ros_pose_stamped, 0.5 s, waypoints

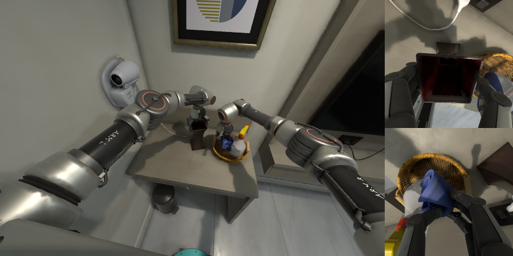R 716 -85 911, 23 -8 -97, 31 95 -1, 9, tips 0 -14 145, 23 5 146, 0 13 147, -23 -2 146. L 752 85 945, 1 -3 -100, 35 -93 3, 89, tips 0 57 145, 23 -50 147, 0 -50 146, -23 -50 146. Camera 131 14 1507, 72 13 -68, 17 -99 0
right_pose: {position: {x: 0.7158, y: -0.0846, z: 0.9108}, orientation: {x: 0.153, y: 0.981, z: -0.022, w: 0.119}}
right_gripper: {position: 0.0090}
right_thumb: {thumb_x: 0.0000, thumb_y: -0.0139, thumb_z: 0.1449}
right_index: {index_x: 0.0230, index_y: 0.0053, index_z: 0.1462}
right_middle: {middle_x: 0.0000, middle_y: 0.0128, middle_z: 0.1474}
right_ring: {ring_x: -0.0230, ring_y: -0.0021, ring_z: 0.1458}
left_pose: {position: {x: 0.7518, y: 0.0847, z: 0.9446}, orientation: {x: 0.983, y: 0.180, z: 0.001, w: 0.017}}
left_gripper: {position: 0.0894}
left_thumb: {thumb_x: 0.0000, thumb_y: 0.0567, thumb_z: 0.1447}
left_index: {index_x: 0.0230, index_y: -0.0504, index_z: 0.1465}
left_middle: {middle_x: 0.0000, middle_y: -0.0504, middle_z: 0.1465}
left_ring: {ring_x: -0.0230, ring_y: -0.0504, ring_z: 0.1465}

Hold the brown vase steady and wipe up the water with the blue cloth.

right_pose: {position: {x: 0.7066, y: -0.1008, z: 0.8456}, orientation: {x: 0.153, y: 0.981, z: -0.023, w: 0.120}}
right_gripper: {position: 0.0002}
right_thumb: {thumb_x: 0.0000, thumb_y: 0.0029, thumb_z: 0.1373}
right_index: {index_x: 0.0230, index_y: -0.0013, index_z: 0.1429}
right_middle: {middle_x: 0.0000, middle_y: 0.0022, middle_z: 0.1432}
right_ring: {ring_x: -0.0230, ring_y: -0.0075, ring_z: 0.1425}
left_pose: {position: {x: 0.7524, y: 0.0848, z: 0.9446}, orientation: {x: 0.983, y: 0.185, z: 0.001, w: 0.017}}
left_gripper: {position: 0.0748}
left_thumb: {thumb_x: 0.0000, thumb_y: 0.0457, thumb_z: 0.1456}
left_index: {index_x: 0.0230, index_y: -0.0448, index_z: 0.1467}
left_middle: {middle_x: 0.0000, middle_y: -0.0449, middle_z: 0.1467}
left_ring: {ring_x: -0.0230, ring_y: -0.0449, ring_z: 0.1467}
